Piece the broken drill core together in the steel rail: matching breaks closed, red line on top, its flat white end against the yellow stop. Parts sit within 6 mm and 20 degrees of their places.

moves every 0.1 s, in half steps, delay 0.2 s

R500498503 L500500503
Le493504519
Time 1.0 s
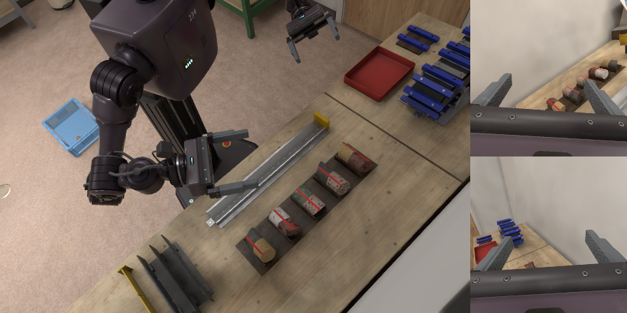C558 R481643333599507512512497401110e371693351 L527672432515507401410542489110e512596520

Le479514550
Le471520565
L500498506e467524563
Le467528560
L500500503e468530554
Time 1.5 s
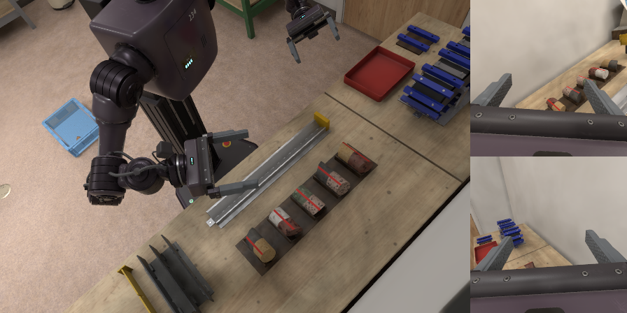C558 R481643333599507512512497401110e371693351 L527672432515507401410542489110e508599529

Le468532549
Le470532545
Le472532540
Le473532534
Le475530529
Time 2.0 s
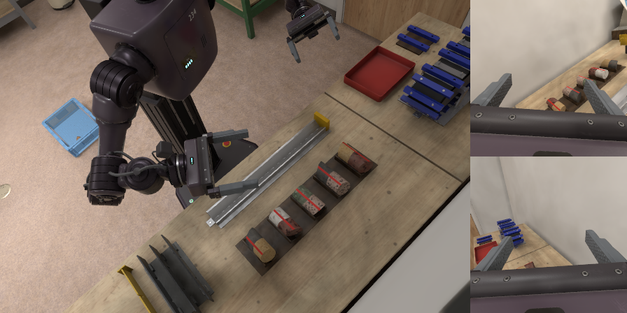C558 R481643333599507512512497401110e371693351 L527671432515507401410542490110e499608544

Le477528525
L501500504e478528524
L501500504e480526520
Le482526519
Le483524514
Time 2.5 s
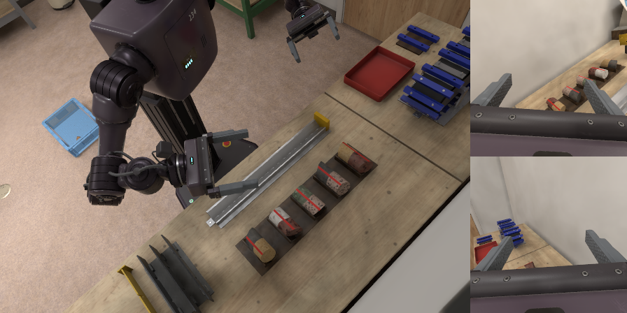C558 R481643333599507512512497401110e371693351 L527671432514507401410542490110e492616552

Le485522513
Le485522513
Le486522512
Le486520512
Le487522509
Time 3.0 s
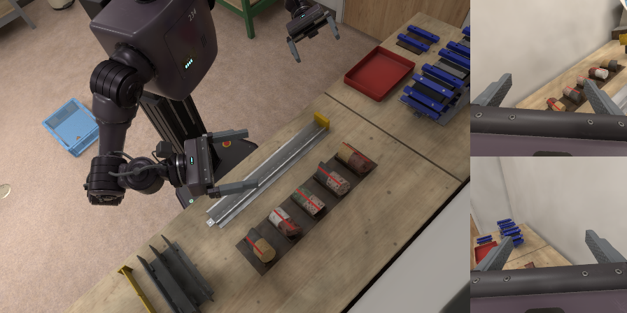C558 R481643333599507512512497401110e371693351 L527671432514507401410542490110e488623556

Le487520509
Le487520509
Le488520508
Le490518506
Le490520506
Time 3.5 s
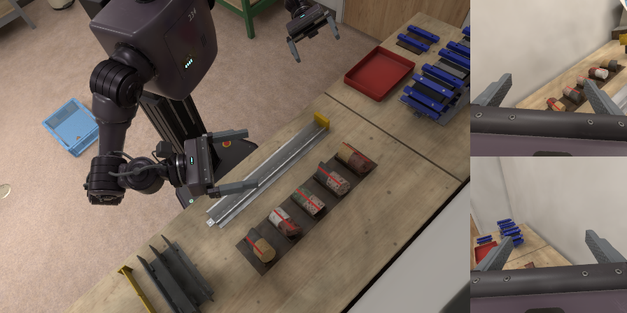C558 R481643333599507512512497401110e371693351 L527671432514507401410542490110e484628559

L501500504500498500500e487522506
Le487522506
L500500503
Le497512503
R500500503
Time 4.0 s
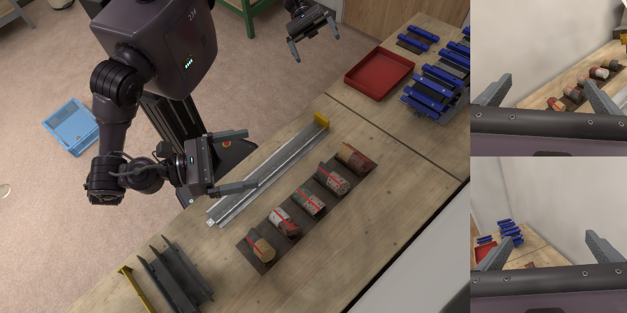C558 R481643333599507512512497401110e371693351 L527671432515507401410543489110e481634560

hold
hold
hold
B500502496
B500510484
B499520467
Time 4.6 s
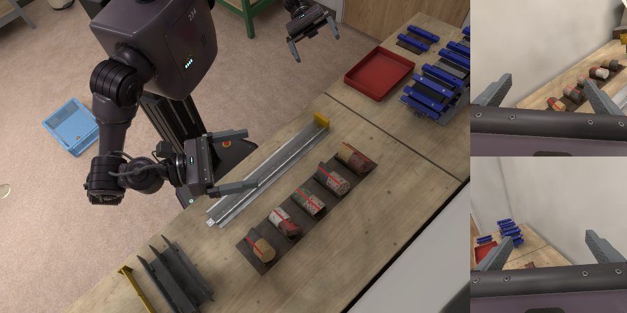C558 R481643333599507512512497401110e371693351 L527671432515507401410542489110e480635561

B499529452
B500535441
B500539435
B500540434
B500536439
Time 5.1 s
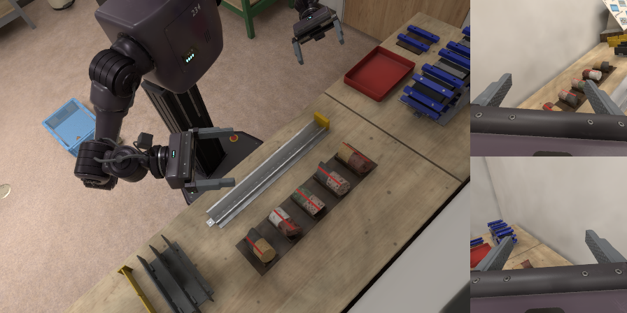C558 R470642336600507498499497400110e364693368 L530671427502507400409542502110e500635561

B500530448
B499522463
B499512479
hold
hold
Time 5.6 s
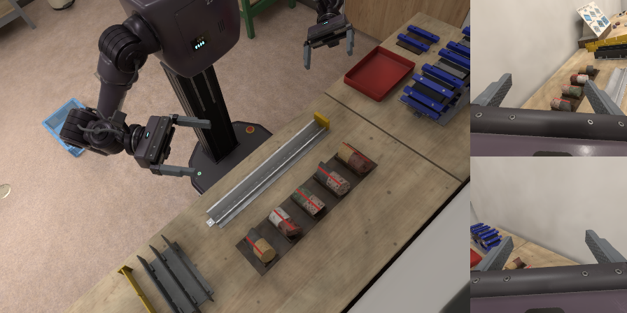C558 R455642342597507478478497403110e358693396 L532671419480507402412542521110e531635556

hold
hold
hold
hold
hold
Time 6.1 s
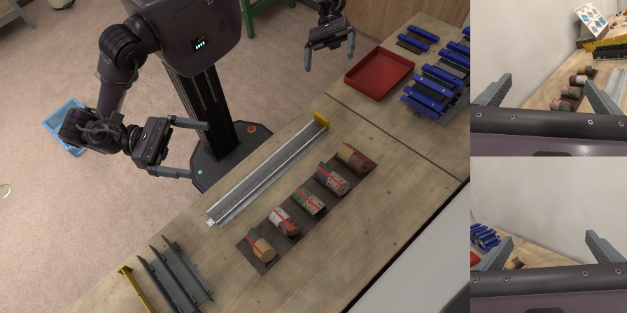C558 R454643341597507476477497403110e357693397 L532671417479507402412543522110e533635555

hold
hold
hold
R500528484502502508500 L496522470511496504500
R502558462506502519497 L493546437521492507500
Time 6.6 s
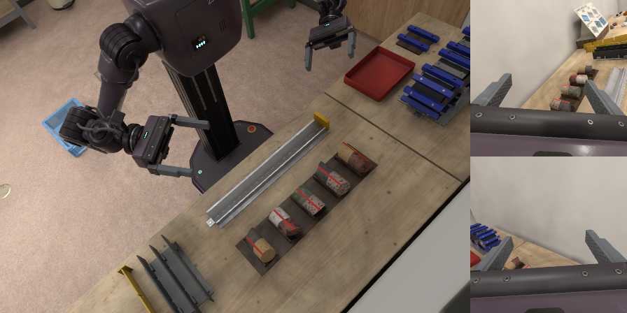C558 R454643341597507476477497403110e358693397 L532672418479507402412542522110e533635555

R503576449509502525500 L491556416527488510500
R501582444509504530488 L489556407528484511495
R498582449508506532500 L481550405528480511500
R498576453508506532480 L476542405526478512489
R497572455511504531500 L474538406526474512500
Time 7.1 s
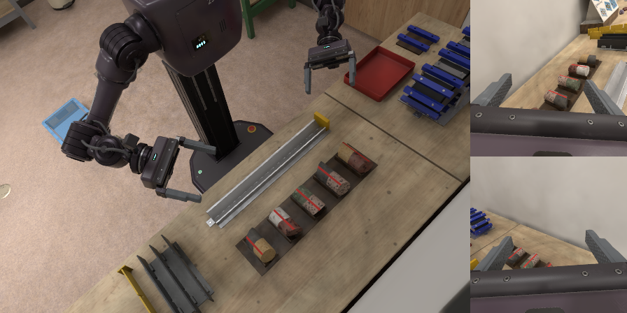C558 R455658331593526475475498403110e353687392 L531683401486524404408532521110e549640539

R497572455511504531491 L472534405523472512494e540512351
R497574455510504533500 L468528408522472514500
R499572456510504533495 L465522413522470514494
R496568457511506531500e513438446 L464518424517470514500
R493568458510506528500e530460448 L466514433516472513493
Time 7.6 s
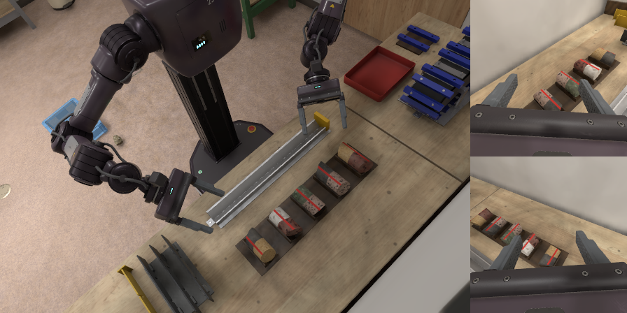C558 R455680318580554476472499404081e349671380 L523694374503545411402517505093e561645501

R495568459510504528500e546486452 L465514438516472516500
R498568458509504525500e563510455 L464514440516470518496
R500562462508502523500 L462516445516470518500
R500554470506502519500 L459516450516470518500
R501530485503502511500 L458516457516470518500
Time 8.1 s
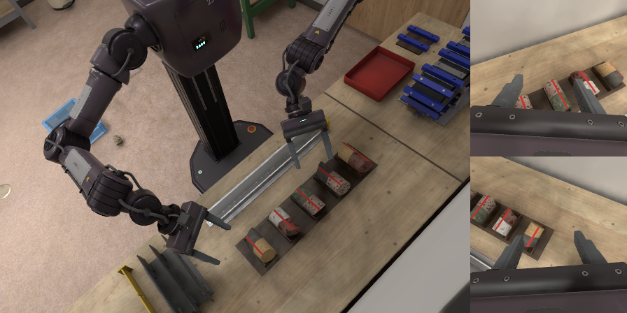C558 R454699304562576479468500405076e358663367 L514699354519560422402504479076e554649465

R501510498 L457518461517470518500
L453518465517470518500
L448522470516470518500
L445524472516472518500
L446522478515476515500
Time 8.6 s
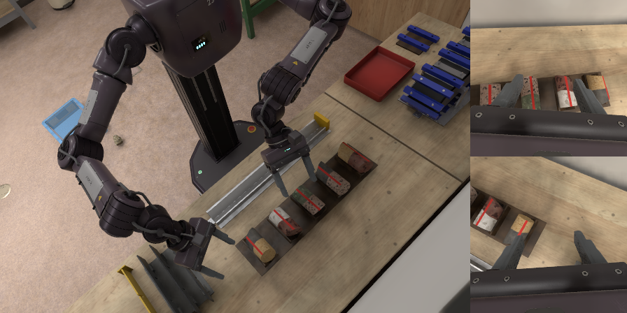C558 R454707299554582481467500406076e366665364 L502704340527575439412493452076e534655440

L463514489509486509500
hold
hold
R502496505 L504498505500500500500
L501498503
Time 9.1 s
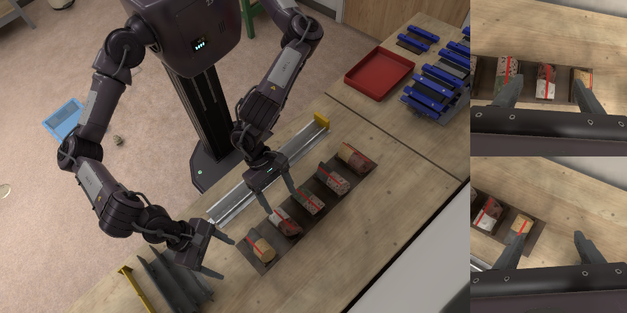C558 R454707299554582481467500406076e366665364 L491709335528583452423490437076e516655429

hold
hold
hold
R500496504
R499496506 L501496507
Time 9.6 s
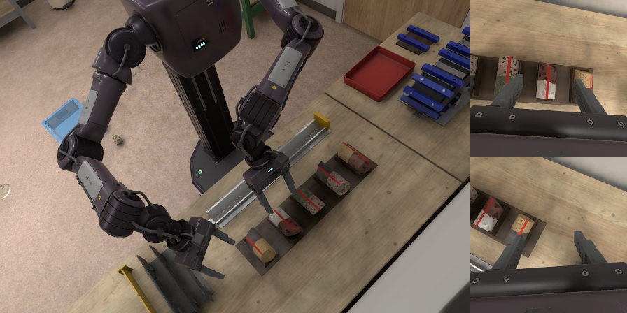C558 R454707299554582481467500406076e366665364 L491709335528584452423490437076e516655429

R499496506 L501496507
hold
hold
L501504503
L499532497499500502500
L499562493496500503500
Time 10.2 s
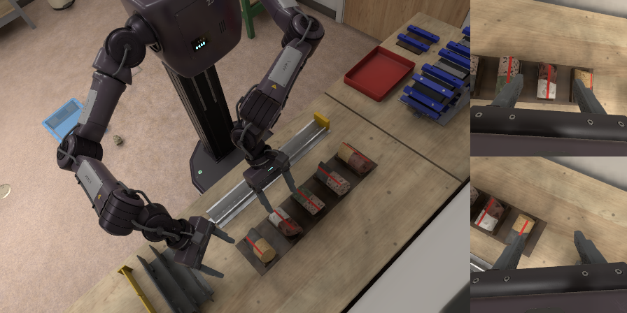C558 R454707300554582481467500406076e365665364 L491709335528583452423490437076e516655429

R501498503 L501580489495500504500
L500582488495502504500
L499574490
L499562493496500503500
L497548496
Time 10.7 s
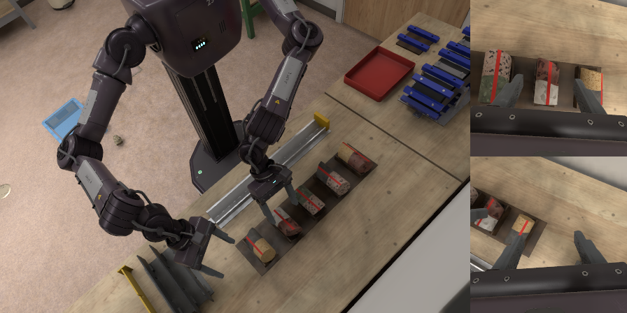C558 R454707300554582481467500406076e365665364 L491725332525583451423486437076e516661431

L499536497
L500518500
L501504503
hold
L500498504500500500460
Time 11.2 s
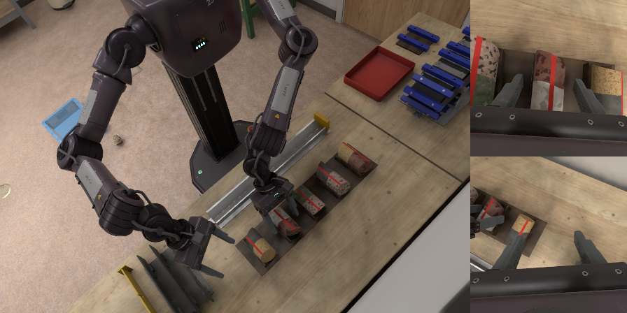C558 R454707300554582481467500406076e365665364 L491738330525583450423485438076e513665431

L500498504500500500460
L501498503500500500460
hold
hold
L498496504499500502466
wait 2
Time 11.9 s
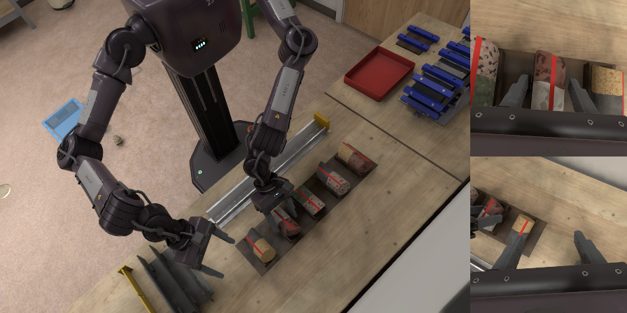C558 R454707300554582481467500406076e365665364 L491738330525583450423485438053e513665431

hold
hold
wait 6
L498464504501510498500
L497432505501520498500
L502418517500526500500
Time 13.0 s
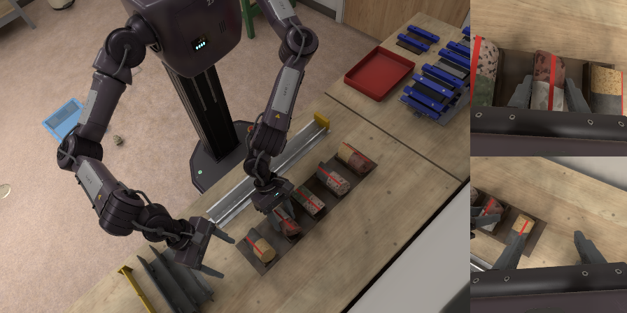C558 R454707300554582481467500406076e365665364 L491737330524583450423485438047e513665432

L505426532500532500500
L513444548499536497500
L516466559499536497500
L520484563501536498500
L523492563501538498500
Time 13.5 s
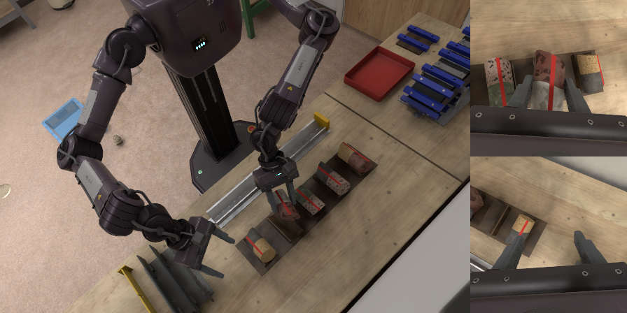C558 R454707300554582481467500406076e365665364 L492720338510583445408486463047e528658437

L527496560499538497500
L529498555499536497500
L533498552501536498500
L539496551501538498500
L541496545498536499500
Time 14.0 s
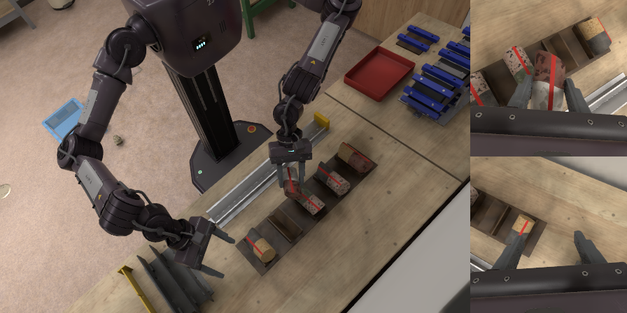C558 R454707300554582481467500406076e365665364 L499720354492583445401488496047e545657453

L544498544498536499500
L543498546499536497500
L544496544499536497500
L544496544499536497500
L548498546498536499500
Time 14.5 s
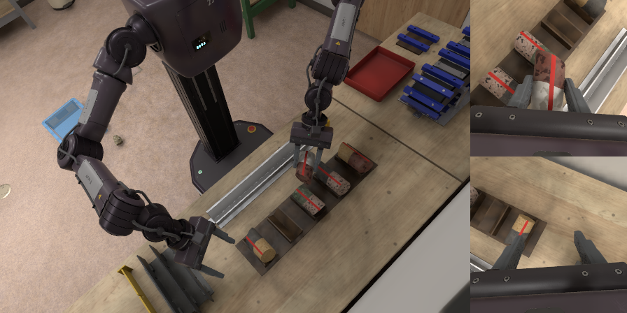C558 R454707300554582481467500406076e365665364 L511720366475584451405490531047e554654468

L548500549498536499500
L549498552499536497500
L553496554499536497500
L555498555498534499500
L554500552500532500500
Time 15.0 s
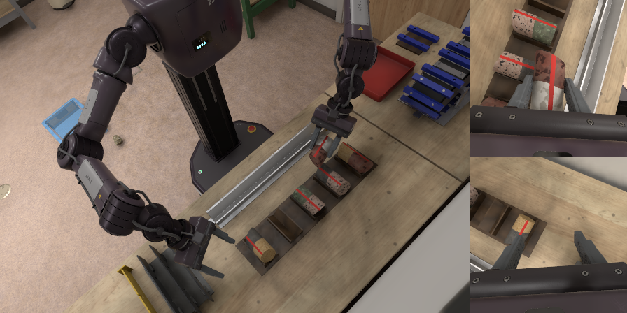C558 R454707300554582481467500406076e365665364 L524720378461584461421492561047e559650479

L546498545500526500500
L528496529498514499500
hold
hold
hold
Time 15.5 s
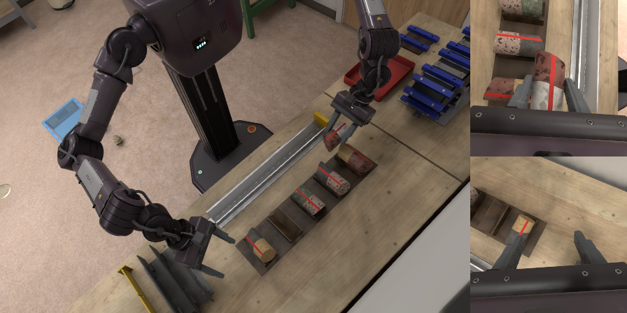C558 R455707300554582481467500406076e365665364 L535720389454584470437493577047e560646484

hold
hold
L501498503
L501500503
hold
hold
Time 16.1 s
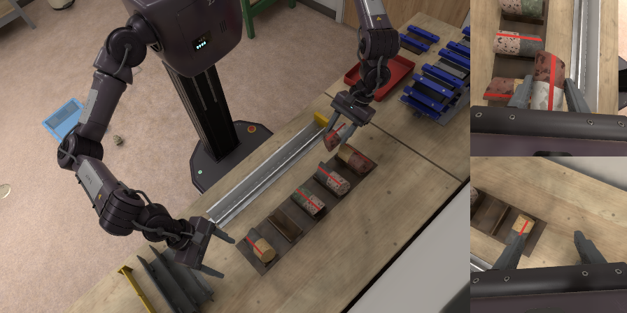C558 R454707300554582481467500406076e365665364 L535721389454584470437493577047e560646484

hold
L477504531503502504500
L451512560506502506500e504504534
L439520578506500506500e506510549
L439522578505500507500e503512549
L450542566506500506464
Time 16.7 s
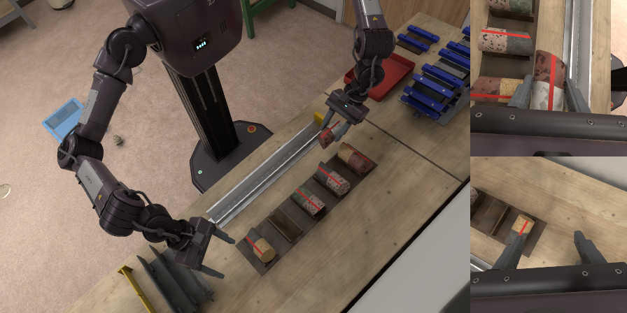C558 R455707300554582481467500406076e365665364 L530723395452583472437490577047e561646488

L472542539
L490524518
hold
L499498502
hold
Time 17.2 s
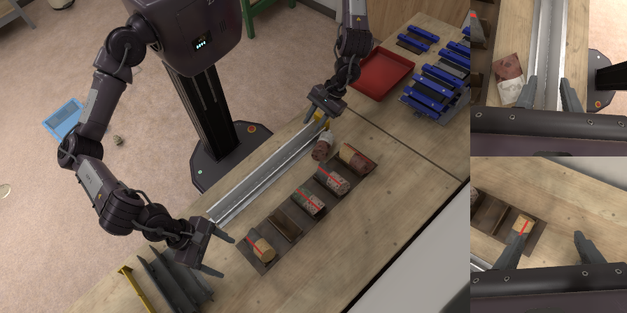C558 R454707300554582481467500406076e365665364 L519731408450583475438485577032e561650497

hold
L517492486499486497540
L531486472498472495540
L535484469499468493540
L532484470500466491540
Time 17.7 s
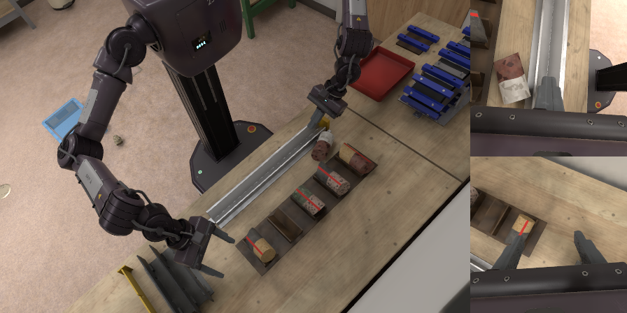C558 R454707300554582481467500406076e365665364 L520730407451583473434486574000e561650497

L532482470500466491540
L531484472501470494540
L519488481499482497531
hold
L501500503
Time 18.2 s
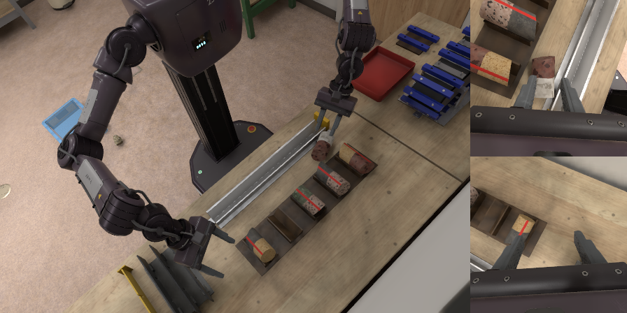C558 R454707300554582481467500406076e365665364 L530726398468586461414491551043e561649498

hold
L499504502500500500496
L490524493
L483544486
L487554491
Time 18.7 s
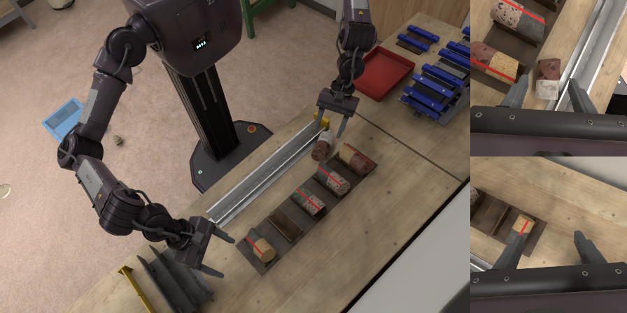C558 R454707300554582481467500406076e365665364 L531726397469586460413491548060e561649497

L494552499
L495544504
L497532505
L498518504
L501504503501500498500
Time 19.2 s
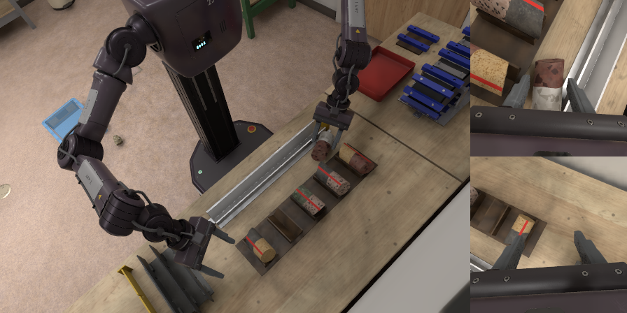C558 R454707300554582481467500406076e365665364 L528739394469586460413491549056e560655493

hold
L499498502500500500478
hold
L501498503
hold
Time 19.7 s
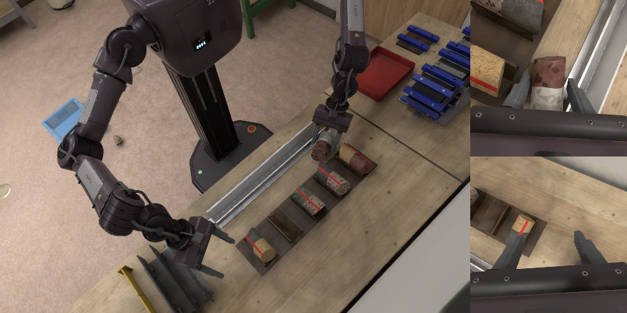C558 R454707300554582481467500406076e365665364 L527742395469587460413491549056e559656492

hold
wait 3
L502470501
L504442500498502499500
L506434497495510493500
L504446502492518486500
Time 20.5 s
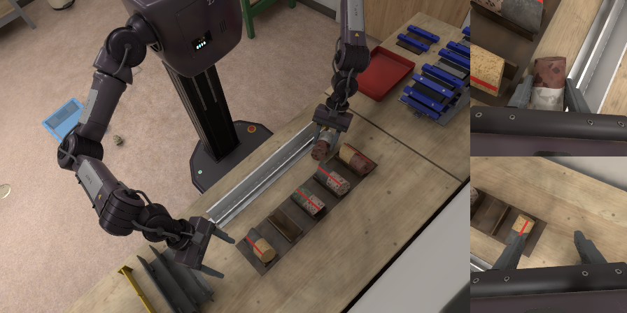C558 R454707300554582481467500406076e365665364 L528740395469587461413491549047e559655493

L503456499488524484500
L504464500488526484500
L506468501487526486500
L508470502485526485500
L512472507484524484500
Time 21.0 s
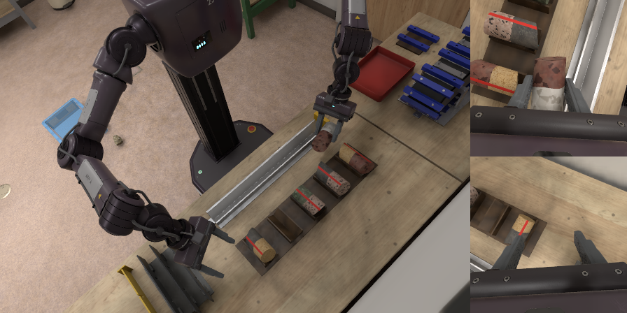C558 R454707300554582481467500406076e365665364 L529727394472587459422505563047e561649495

L517478511484522487500e502482522
L511486508490514493500e501486510
hold
L501498503
hold
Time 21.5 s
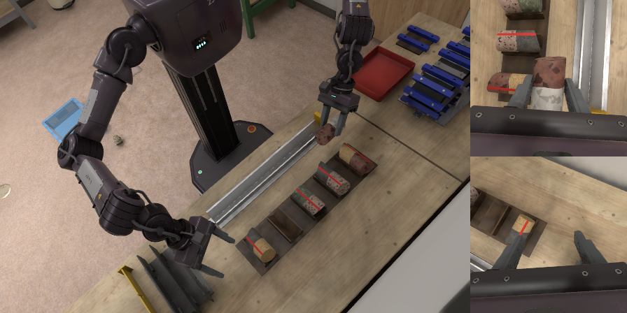C558 R454707300554582481467500406076e365665364 L532721395474585454438522576047e561645500

L494498506
L469506520
L441516534
L427524542
L427528542
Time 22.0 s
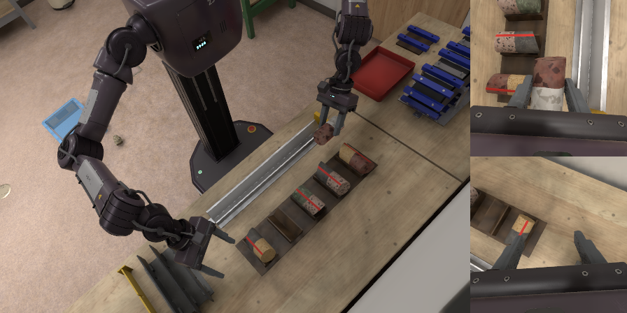C558 R455707300554582481467500406076e365665364 L530722396474585454439522576047e561646501

L450542534
L475550525
L493548517499502502500
L502538508500502500510
L502520505500500500507
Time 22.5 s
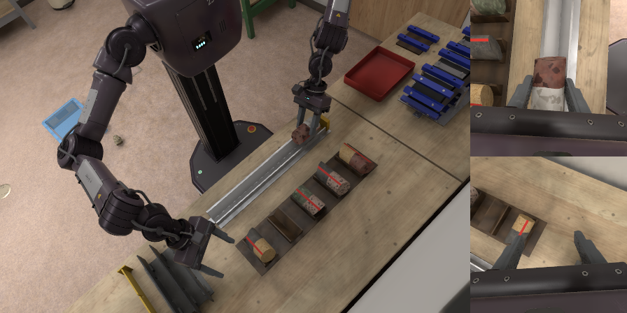C558 R454707300554582481467500406076e365665364 L514733405474585454439522576047e560651504

L500504504
L500502500500500500500
hold
L501500503500500500492
hold
